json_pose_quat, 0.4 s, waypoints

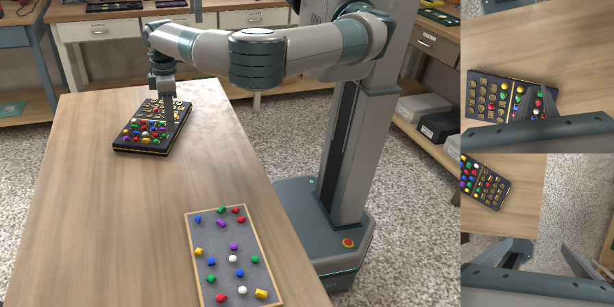R 459 -249 258, 0 0 -100, 0 -100 0, 128. L 601 168 68, 1 0 -100, 1 100 0, 23. Base. Camera 616 1064 629, -17 -78 -60, -98 21 0
{"right": {"position": [0.459, -0.249, 0.258], "rotation": [0.001, -1.000, 0.000, 0.001], "gripper": 0.128}, "left": {"position": [0.601, 0.168, 0.068], "rotation": [0.003, 0.006, 1.000, 0.000], "gripper": 0.023}, "base": [0.000, 0.000, 0.000]}

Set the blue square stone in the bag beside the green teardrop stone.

{"right": {"position": [0.460, -0.248, 0.259]}, "left": {"position": [0.587, 0.328, 0.068], "rotation": [0.000, -0.272, 0.962, -0.002]}}
